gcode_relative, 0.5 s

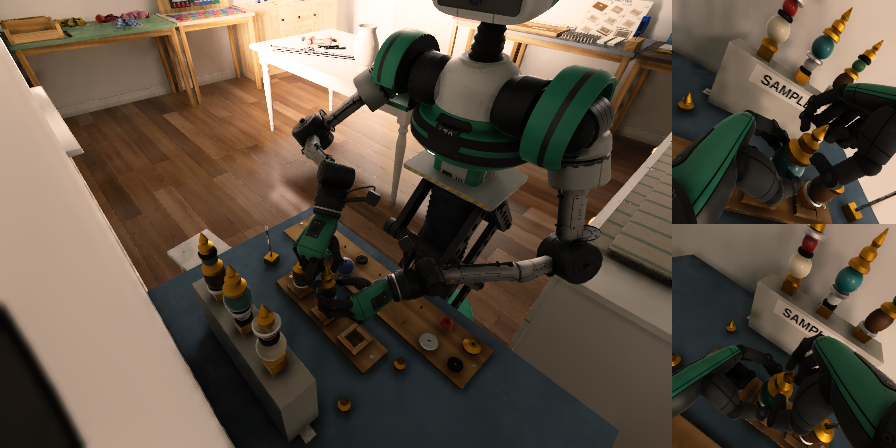R 494 15 132, -2 25 -97, 98 17 2, 20, tips 17 22 107, 17 72 108, 7 43 72, -10 40 62, -21 39 56. L 496 18 95, 31 -89 -33, -94 -33 1, 38, tips 15 -16 124, 24 -70 125, 6 -69 125, -10 -43 56, -22 -42 51. Base. Camera 797 381 702, -50 -56 -66, -75 66 1

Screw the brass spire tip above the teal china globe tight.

T1 G91 G1 X-0.2 Y-0.4 Z0.5 A0.1 B-0.2 C52.7 S20.7
T1 M100 (middle) 0.0 -0.2 2.1
T1 M100 (ring) 0.1 -0.1 3.7
T1 M100 (little) -0.8 -0.3 3.7
T2 G91 G1 X0.0 Y0.0 Z0.0 A0.0 B0.0 C0.0 S23.4
